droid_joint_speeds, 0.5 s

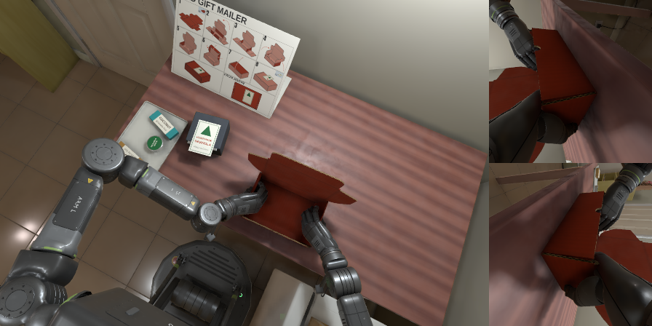R joints 26 70 -51 111 66 -17 -66, 468 -284 919, 75 -10 -65, 12 99 -1, 21, tips 15 46 122, 21 84 126, 4 81 125, -12 80 122, -27 81 110. L joints 75 19 -111 107 5 -56 27, 462 -45 913, 75 16 -65, -18 98 4, 4, tips 16 -44 123, 22 -62 124, 5 -64 125, -12 -65 121, -28 -64 109. Torso joints 369. Base. Camera 273 -99 1870, 26 12 -96, 44 -90 1

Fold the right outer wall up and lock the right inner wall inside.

[0.00, 0.00, 0.00, 0.00, 0.00, 0.00, 0.00, 0.99, 0.004, 0.022, -0.019, -0.001, -0.017, -0.004, 0.000, -0.012, -0.003, 0.000, -0.011, -0.002, 0.000, -0.004, 0.000, 0.00, 0.00, 0.00, 0.00, 0.00, 0.00, 0.00, 1.00, 0.000, 0.000, 0.000, 0.000, 0.000, 0.000, 0.000, 0.000, 0.000, 0.000, 0.000, 0.000, 0.000, 0.000, 0.000, 0.000, 0.000, 0.000, 0.000]
